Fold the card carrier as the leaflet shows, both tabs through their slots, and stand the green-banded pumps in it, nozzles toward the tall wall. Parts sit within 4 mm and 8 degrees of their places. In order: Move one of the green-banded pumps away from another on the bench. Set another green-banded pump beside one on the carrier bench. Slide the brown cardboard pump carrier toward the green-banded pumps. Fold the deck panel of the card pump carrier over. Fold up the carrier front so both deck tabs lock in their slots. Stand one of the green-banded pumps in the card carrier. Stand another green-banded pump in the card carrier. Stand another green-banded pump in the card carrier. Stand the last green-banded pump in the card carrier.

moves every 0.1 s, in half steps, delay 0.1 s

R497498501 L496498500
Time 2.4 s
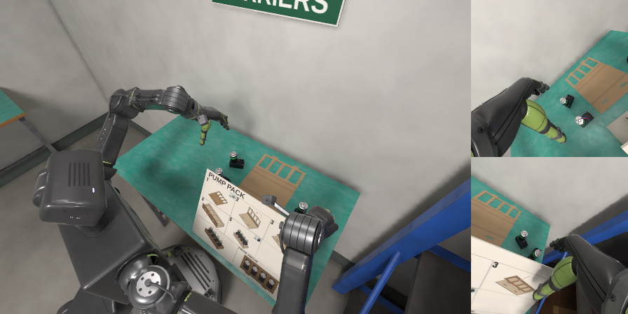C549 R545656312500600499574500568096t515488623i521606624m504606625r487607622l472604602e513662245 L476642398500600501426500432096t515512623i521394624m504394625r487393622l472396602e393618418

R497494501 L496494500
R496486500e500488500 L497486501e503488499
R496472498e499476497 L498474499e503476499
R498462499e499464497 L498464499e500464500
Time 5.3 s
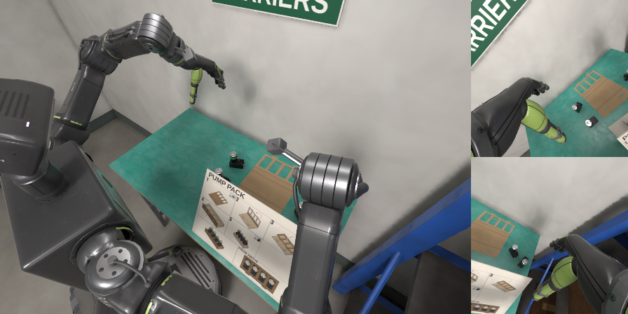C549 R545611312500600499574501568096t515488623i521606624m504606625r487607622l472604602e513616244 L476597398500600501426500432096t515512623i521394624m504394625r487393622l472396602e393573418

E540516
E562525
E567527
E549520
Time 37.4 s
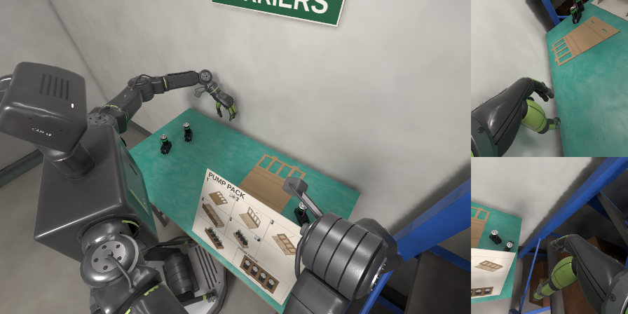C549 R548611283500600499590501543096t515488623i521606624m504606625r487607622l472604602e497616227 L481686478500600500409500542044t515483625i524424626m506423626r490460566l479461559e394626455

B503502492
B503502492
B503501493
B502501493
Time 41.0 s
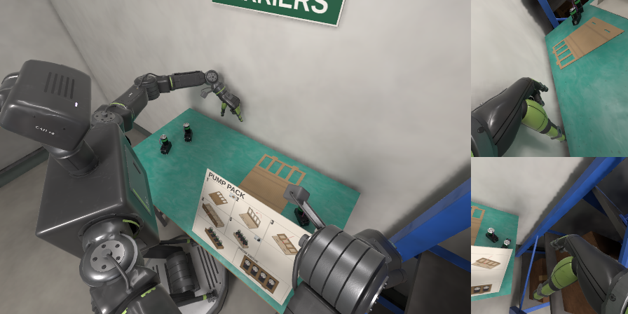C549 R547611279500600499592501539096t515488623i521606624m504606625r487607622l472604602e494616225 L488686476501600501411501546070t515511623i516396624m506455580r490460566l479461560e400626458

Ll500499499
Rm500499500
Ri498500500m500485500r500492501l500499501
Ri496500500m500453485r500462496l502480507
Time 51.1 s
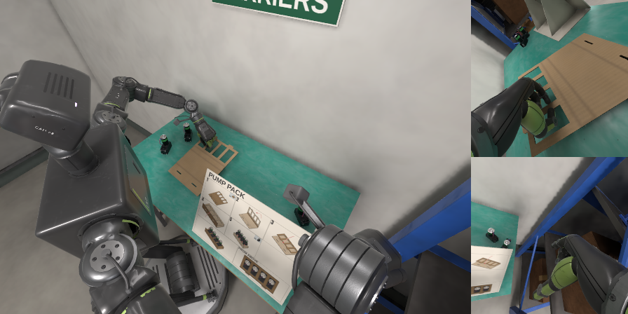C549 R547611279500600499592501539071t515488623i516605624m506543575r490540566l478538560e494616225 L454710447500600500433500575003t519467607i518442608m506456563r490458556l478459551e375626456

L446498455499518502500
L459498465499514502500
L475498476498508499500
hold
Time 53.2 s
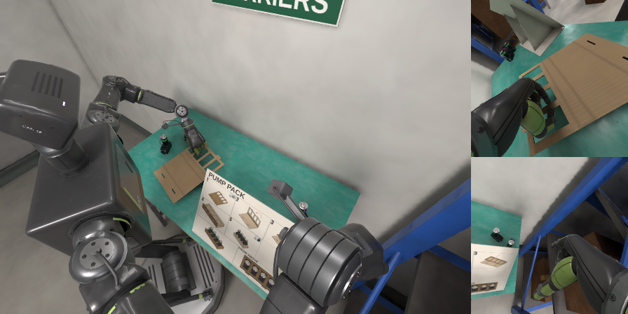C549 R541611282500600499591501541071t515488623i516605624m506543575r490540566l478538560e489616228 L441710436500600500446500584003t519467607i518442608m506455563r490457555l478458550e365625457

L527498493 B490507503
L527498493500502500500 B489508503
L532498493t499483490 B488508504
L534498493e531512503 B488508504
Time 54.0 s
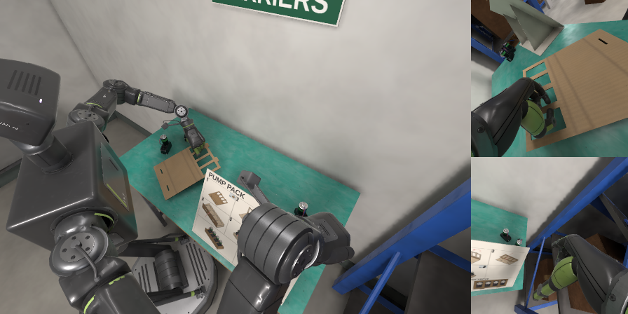C549 R530611287500600499591501543071t515488623i516605624m506543575r490540566l478538560e479616232 L441710436500600500446500584003t516467607i518442608m506455563r490457555l478458550e362631459

L537496491 B486509505
L537498491500502500500 B486510505
L538498490 B486510505
L538498492501502498500 B486510504
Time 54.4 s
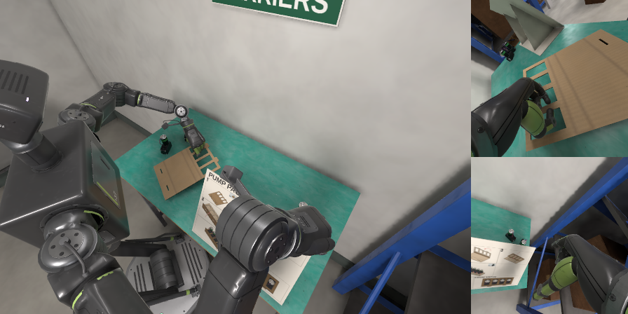C549 R525611290500600499590501544071t515488623i516605624m506543575r490540566l478538560e474616234 L441710436500600500446500584003t516467607i518442608m506455563r490457555l478458550e360634460

L538498492 B485509504
L538498490500502500500 B485509504
L538498490500502500500 B486510505
L537498489 B487510505
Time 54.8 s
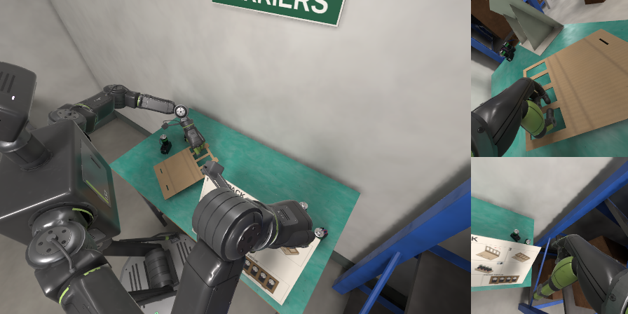C549 R517611293500600499589501545071t515488623i516605624m506543575r490540566l478538560e467616236 L441710436500600500446500584003t516467607i518442608m506455563r490457555l478458550e359637460

L538498492500502500500 B486509504
L537498494 B486509504
L534498491501502498500 B487509504
L532498490 B488509504
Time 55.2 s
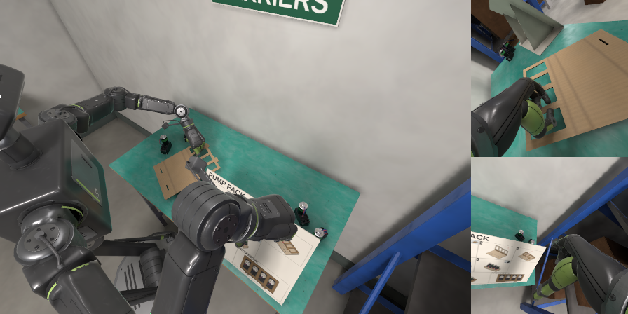C549 R510611296500600499589501546071t515488623i516605624m506543575r490540566l478538560e461616238 L441710436499600500446500584003t516467607i518442608m506455563r490457555l478458550e359639459

L533498493498502499500 B488508504
L532498495498502499500 B488508504
L531498494e536500492 B489507504
L527498492t502483489 B489507503
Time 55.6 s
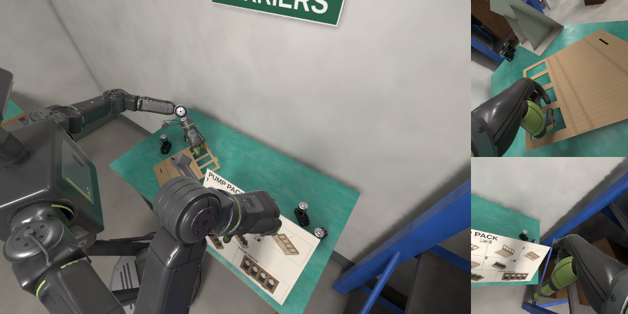C549 R504611298500600499588501547071t515488623i516605624m506543575r490540566l478538560e456616240 L441710436500600499446501584003t516467607i518442608m506455563r490457555l478458550e358641458

L526498494501502498500 B490507503
L524498493 B491507503
L523496496 B491506503
L521498495 B492505503
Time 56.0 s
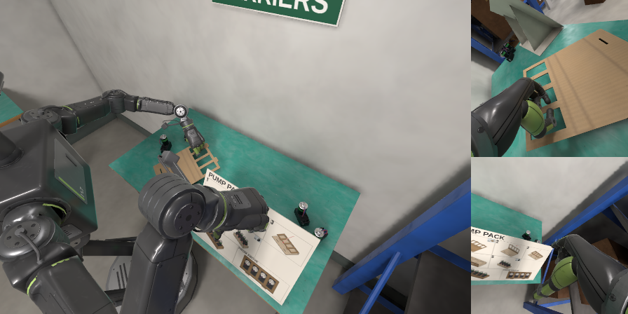C549 R499611300500600500588501548071t515488623i516605624m506543575r490540566l478538560e452616242 L441710436500600500446500584003t516467607i518442608m506455563r490457555l478458550e358641457

L517498494500502500500 B493505502
L516498495 B494505502
L515498497 B494504502
L510498499 B495503502
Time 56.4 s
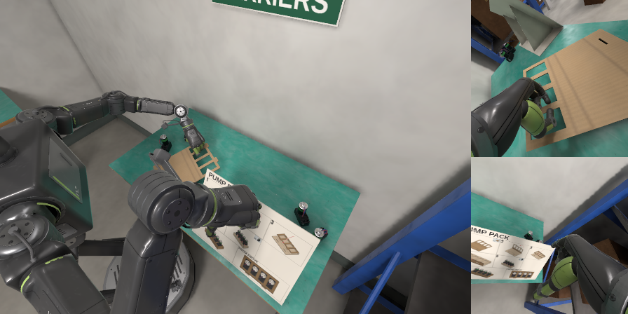C549 R496611301500600499587501549071t515488623i516605624m506543575r490540566l478538560e448616243 L440710436500600500446500584003t516467607i518442608m506455563r490457555l478458550e357642456

L508498498 B496502501
L506498497 B497502501
L504498498
B499501500
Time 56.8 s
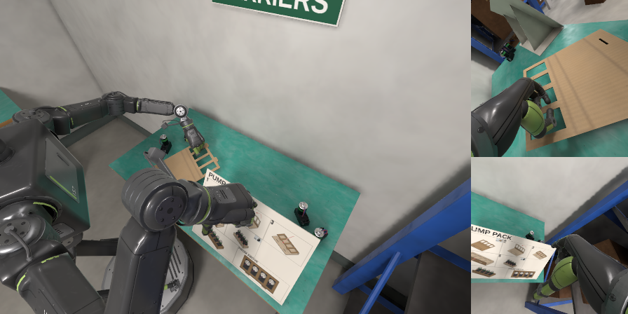C549 R493611302500600499587501549071t515488623i516605624m506543575r490540566l478538560e447616243 L440710436500600500446500584003t516467607i518442608m506455563r490457555l478458550e357642455

L500498500
hold
hold
R483498522t500502501i500498501e503490502
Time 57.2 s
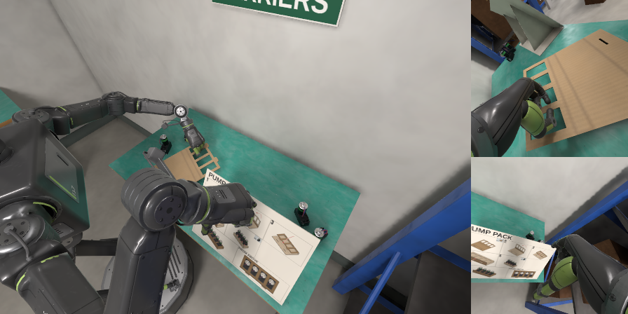C549 R493611302500600499587501549071t515488623i516605624m506543575r490540566l478538560e446616244 L440710436500600500446500584003t516467607i518442608m506455563r490457555l478458550e357642455

R470500549t500512501i499489501e508482507
R453504575i499489501e517484523 Le503498499
R442510594t500513501i500487499e523486536
R437518600i500487489e526484543
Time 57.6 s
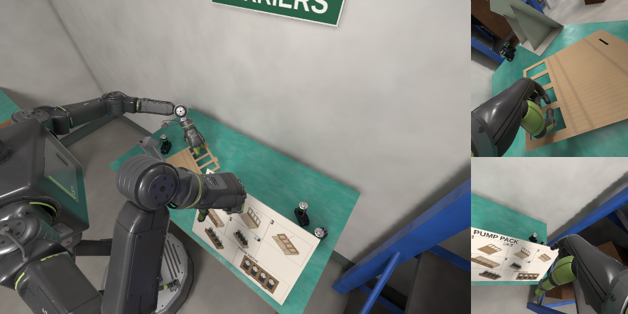C549 R488612312500600500587500549059t515496625i515596625m506543575r490540566l478538560e448613246 L441710436500600500446500584003t516467607i518442608m506455563r490457555l478458550e357642455

R434522600t500503498i501486484e526476547
R432532595502502501500t500506494i501489485e527482557
R432538592t500510486i501490492e526484559
R432546588t500511483i501492497e526492563
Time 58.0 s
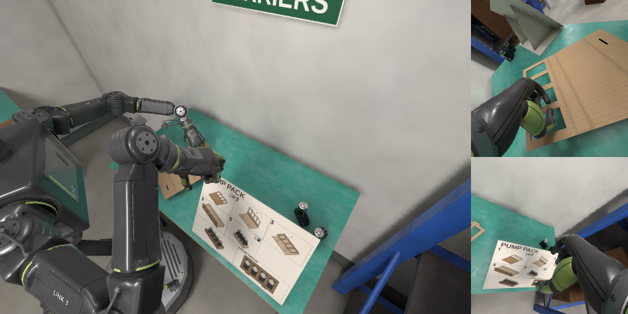C549 R474617333500600499587500549041t515505624i516579610m506543575r490540566l478538560e454609256 L440710437500600500446500584003t516467607i518442608m506455563r490457555l478458550e357642455

R431550585500500500500t501510487i501496499e524488567
R434558580t501510494i500497500e521488569
R434562575t500501500i501496499m500500499r500500499l501501499 Lt503483489i504517489
R432570572502502501500t500506499i501490497m500500497r500500497l501501498e515500582
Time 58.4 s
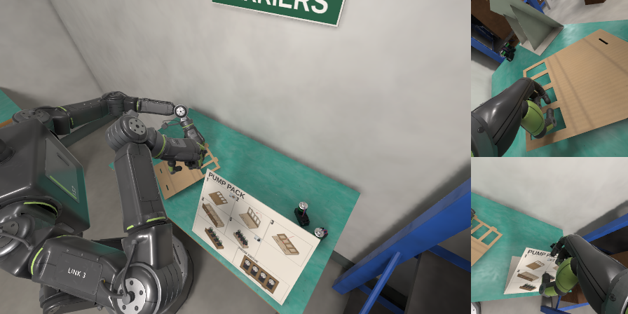C549 R461627350500600499587500548025t516517608i517572608m506543575r490540566l478538560e459606270 L440710437500600500446500584003t516467607i518442608m506455563r490457555l478458550e357642455

R433574565t500502499i500499500m500501500r501500500l501500500e511504582
R434578559t501504499i500503501m500500501r500500501e508520583
R435584553500500500500i499505502l500500501e505532585
R437588547e498516581
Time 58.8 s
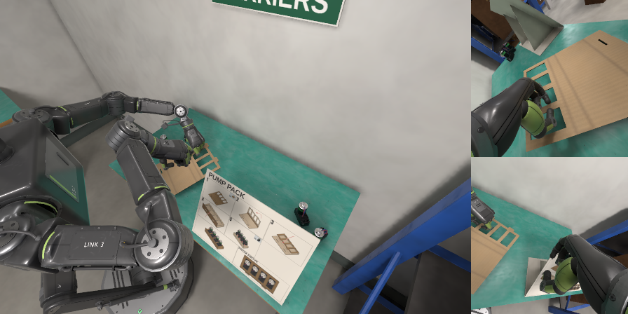C549 R445645366500600500588500548018t516523606i517568607m506544574r490540566l479539560e461608288 L440710437500600500446500584003t517467607i518442608m506455563r490457555l478458550e357642455

R438592541e491520580
R437596533500502500500e489548576 Le504504498
R438594529e487556571
R440602521e482538568
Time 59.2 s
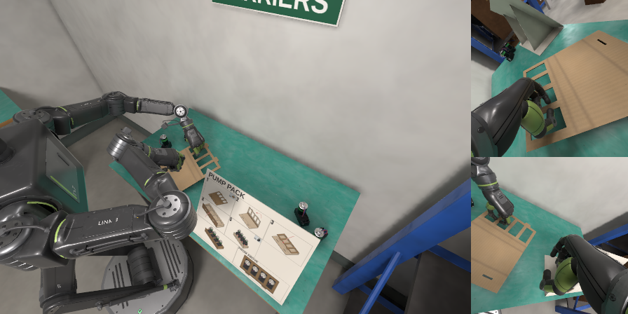C549 R431665376500600499588500547018t517524607i517570608m506543575r490540566l479539560e460615306 L440710437500600500446500584003t517467607i518442608m506455563r490457555l478458550e357642455

R443604516
R445602508
R445606499
R449602492500502500500
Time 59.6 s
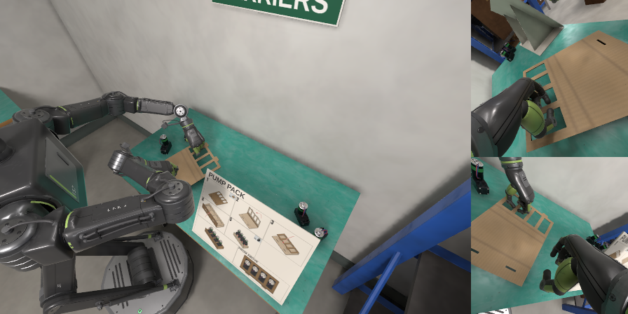C549 R420685380500600500588500547018t517524607i517570608m506543575r490540566l479539560e455626320 L440710437500600500446500584003t517467607i518442608m506455563r490457555l478458550e357642455

R452598487
R462578485
R476554486
R489526491
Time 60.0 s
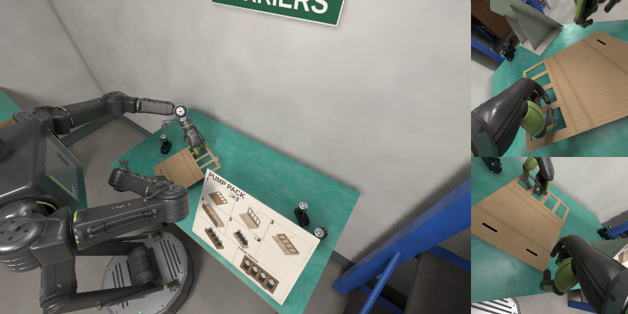C549 R409709378500600500589500547018t517524607i517570608m506543575r490540566l479539560e448641326 L440710437500600500446500584003t517467607i518442608m506455563r490457555l478458550e357642455

R496506495
hold
hold
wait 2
R500496496
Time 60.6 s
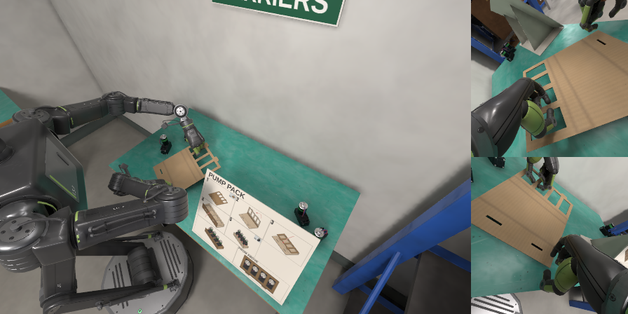C549 R407712378500600500589500547018t517524607i517570608m506543575r490540566l479539560e447643327 L440710437500600500446500584003t517467607i518442608m506455563r490457555l478458550e357642455

hold
hold
hold
R498516496500498500500 L498494496507500488500
R498532496500496500500 L496492495514500476500
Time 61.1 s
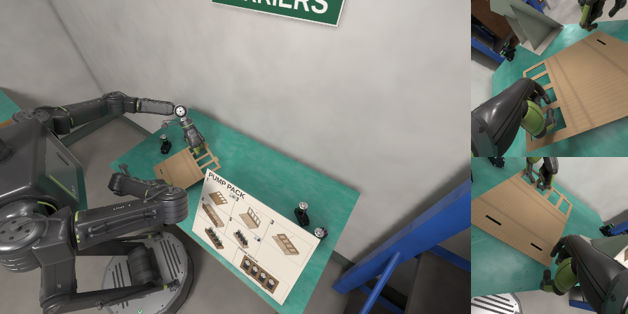C549 R407712377500600500589500547018t517524607i517570608m506543575r490540566l479539560e447643326 L440710437500600500446500584003t517467607i518442608m506455563r490457555l478458550e357642455

R498534496 L491486495517500470500
R498528496501498498500 L490480494518500469500
R499520497 L487472490519500467500
R499512497 L482464487520500465500
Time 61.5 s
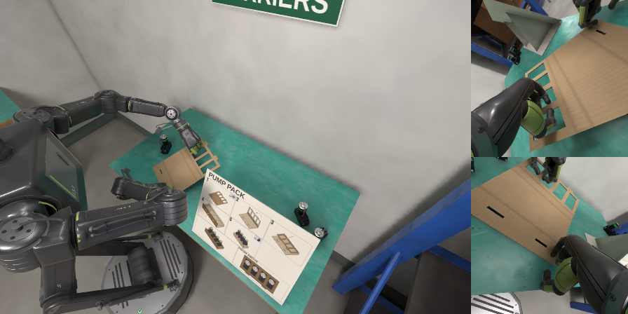C549 R407719377500600500588500548017t517524607i517570608m506543575r490540566l479539560e446646326 L440708437521597511446502584003t517467607i518442608m506455563r490457555l478458550e346642459

L477456484520500465500
L472452480519500467500
Ri500502503 L467454477519500467500
Ri499503503 L463456472519500467500
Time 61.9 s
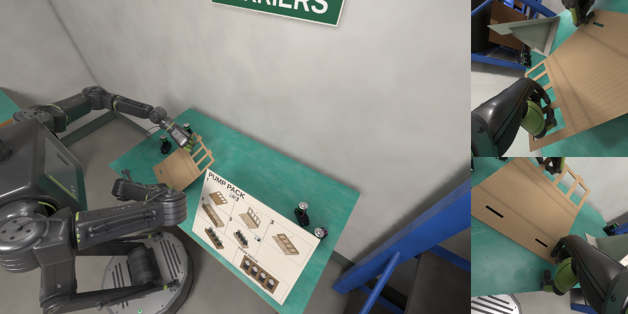C549 R407720377501600501588499548017t517524607i517568606m506543575r490540566l479539560e446646326 L437698435545586525446503584003t517467607i518442608m506455563r490457555l478458550e333638462

L460460468519500467500
Ri499504504 L459462467519502467500
L457466466519502467500
Ri499504504 L455470465519502467500
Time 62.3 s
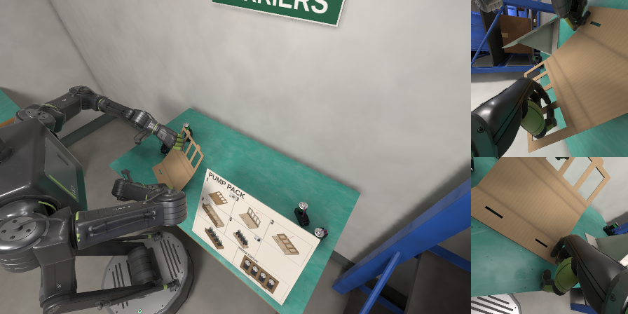C549 R407720377501600501588499548017t517524607i517569606m506543575r490540566l479539560e446646326 L429688432564567536447505585003t517467607i518442609m506455563r490457555l478458550e318638461

Ri499504504 L453474464518500469500
L458478469515500474500e441524471
L490496490503500495500e489500496
Ri499504503 L527516513489498519500e540488518
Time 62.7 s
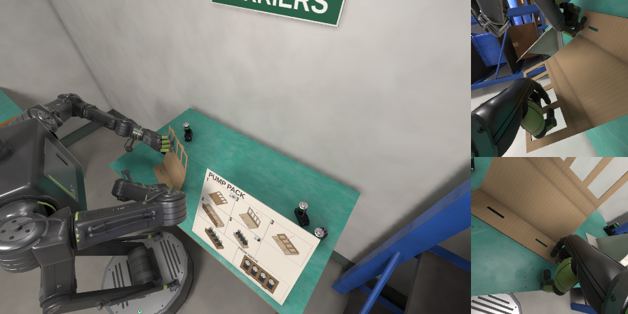C549 R407720377501600501588499548018t517524607i517570608m506543575r490540566l479539560e446646326 L420681426578546543449506586003t517467607i518442609m506455563r490457555l478458550e304643456

R502506497 L547526527484498532500t502487493i502512494e564484525
R502504497 L545530526480500535500e569474525
R500494496 L540528523480500535500t500500503i500500503m500502511r500502511l501503509
R500478496499500502500 L533522519480498535500t500498502
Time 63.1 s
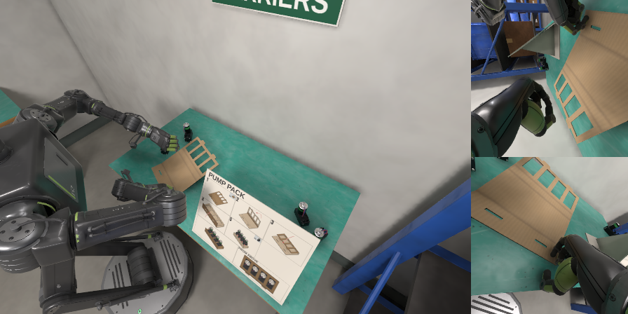C549 R407720377501600501587499549017t517524607i517570608m506543575r490540566l479539560e446646326 L428687429567564537448505585000t518460604i520450605m506455563r490457555l478458550e315639460

R503446495e514478492 L522510510481498533500t500497502
R502446497i501499499 L508500502487500523500t500497499i500503499r500500502
R502474497i501497498 Lt501496497i501505497m500500497r500500497l501500497
Ri501497498 L498498496t500498498i500503498r500500497l501500497
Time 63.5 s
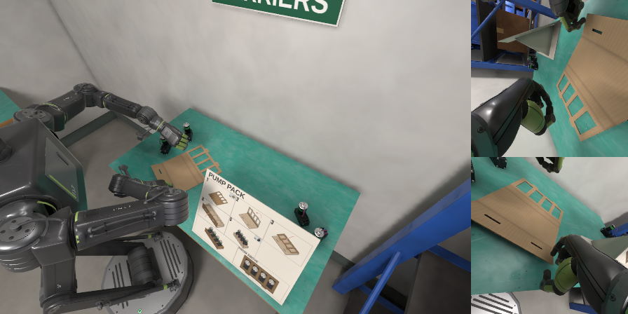C549 R408712377500600500587500549019t517524607i516573610m506543575r490540566l479539560e448642325 L432691432551581529447503585000t517460607i519448608m506457574r490459566l479461559e326635463

R498498499 Lr500500497
Ri500499499 Lm500500497r500500497l500499498
R504496500t500504500i500494500 L503502499499500502500t501499499m500500498r500500498
R519484511499500502500 L509514508494500510500t501502500i500497500m500499500r500499500l500499500
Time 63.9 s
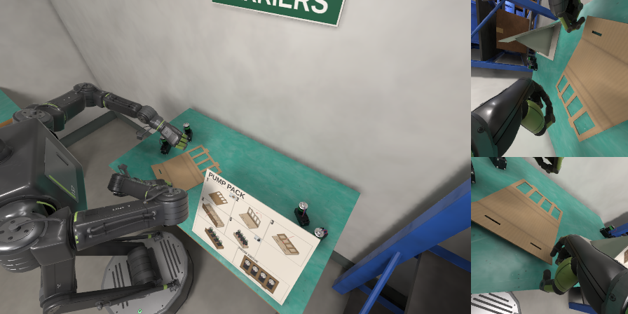C549 R408712377500600500587500549018t517524607i517570608m506543575r490540566l479539560e448642325 L432691432551581528447503585000t517460606i519449607m506457570r490460562l479461556e326635463

R534470526498500503500t500504500i500496500 L517530514487498523500t500508500i499490501m500500502r500500502l500501502
R546452537498498508500 L521544519480498535500t500511500i498486500m500501504r500501503l500502503
R555436545496498511500t500501499i501496498m500500499r500500499l500500499 L525552521474496545500i498488500m500501504r500501503l500501503
R558430547494498510500t500501500i500499500m500501500r500500499l501500500 L522554517471496548500m500500502r500500502
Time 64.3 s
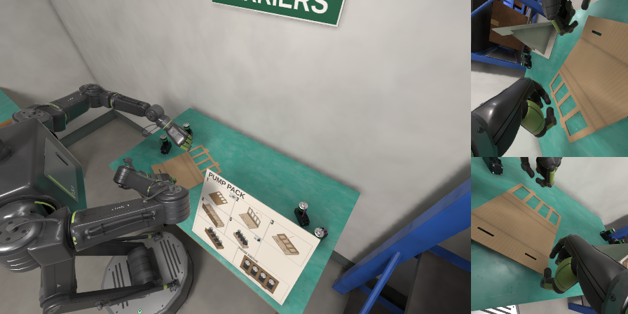C549 R414706382497600498587503549011t517528607i517565608m506543574r490540566l479539560e451636324 L435698435536591521446502584003t517467606i518441608m506457571r490460563l479461557e335636462

R556428548493498512500t500501499i501496499m500500499l500500499 L518554513473498544500m500499502r500500502
R554430547494498515500t500501500i499502500m500500501r500500501l500500501 L511546509479498534500l501500501
R557428546494498515500i500501500 L505536503487498523500i500501500r500500501
R558430547493498512500 L500518500496498511500i500501500
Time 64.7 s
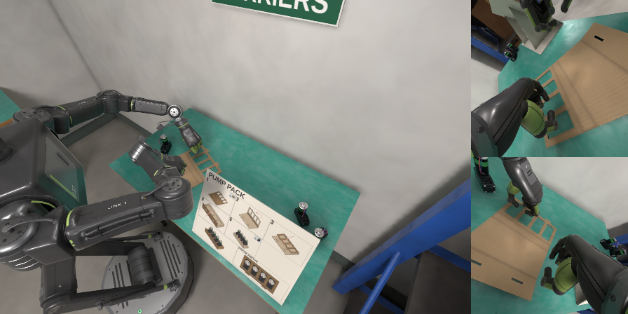C549 R426691393488599493586514550009t517529606i518563607m506543574r490540566l479539559e455624322 L438711438505600502444501583011t517472606i517434608m506457574r490460566l479461559e352642457

R557432549493498512500t500499500 L498504499
R557436549495498513500l500500499
R561438551495498513500
R564446553494498510500 L499498497500500500500
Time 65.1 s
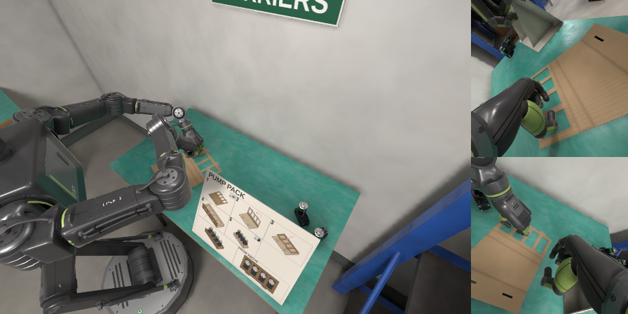C549 R439677404478597487583526550010t517529606i518565608m506543575r490540567l478539560e454615324 L438713438500600500443500582011t518472606i517434608m506457574r490460566l479461559e355643455

R564458550495498509500l501500500
R552482541497498505500
R537504528
R517508510500500500500
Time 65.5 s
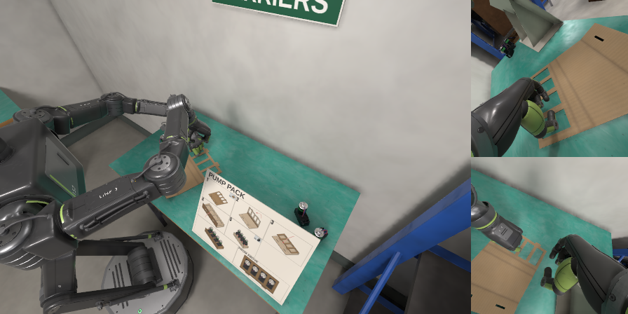C549 R452668415471594482580534550010t517529606i518565608m506543575r490540567l479539560e450612333 L438713438500600500443500582011t518472606i517435608m506457574r490460566l479461559e355643455

hold
R500498496
hold
R499498497
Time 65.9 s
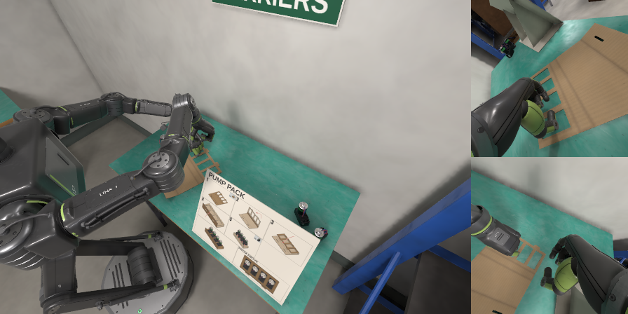C549 R454670417471594482580534550010t517529606i518565608m506543575r490540567l479539560e448613335 L438713438500600500443500582011t518472606i517435608m506457574r490460566l479461559e355643455

L499500497
L501514498
L500528500
L499532497
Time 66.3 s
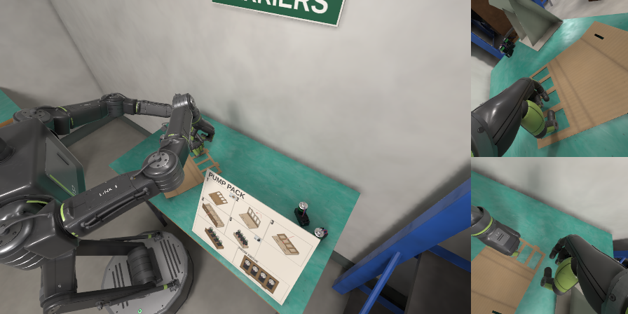C549 R454670417471594482580534550010t517529606i518565608m506543575r490540567l479539560e448613335 L438716438500600500443500582011t518472606i517435608m506457574r490460566l479461559e355644455

L501526498
L501522498
L498516499
Lt500499500
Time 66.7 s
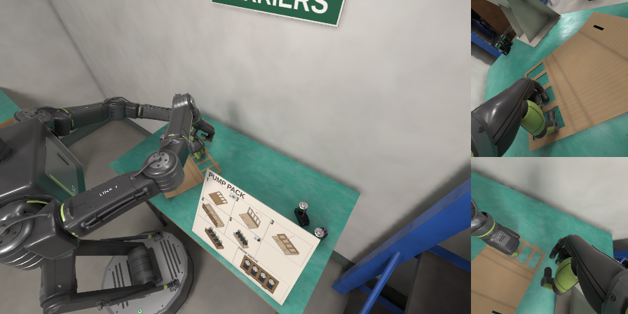C549 R454670417471594482580534549010t517529606i518565608m506543575r490540567l479539560e448613335 L438721438500600500443500582011t518472606i518435607m506457574r490460566l479461559e357648452

Lt500495501i500504501
hold
L498506499
Lt500497500i501504501
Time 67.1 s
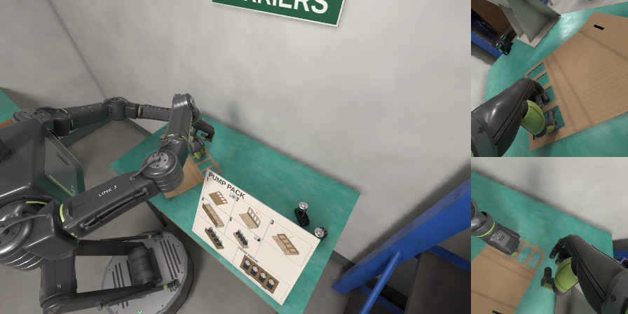C549 R454670417471594482580534549010t517529606i518565608m506543575r490540567l479539560e448613335 L438721439500600500443500582008t518470606i518436607m506456574r490460566l479461559e357648452

Li501505501
Lt500502500
Li500505500
Li500505500
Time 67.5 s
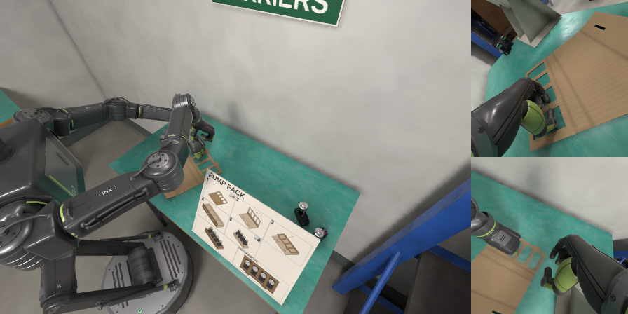C549 R454670417471594482580534549010t517529606i518565608m506543575r490540567l479539560e448613335 L439721438500600499443501582005t518468606i519440608m506456574r490460566l479461559e357648452

hold
Li501505500
hold
Li501505500
Li500502500
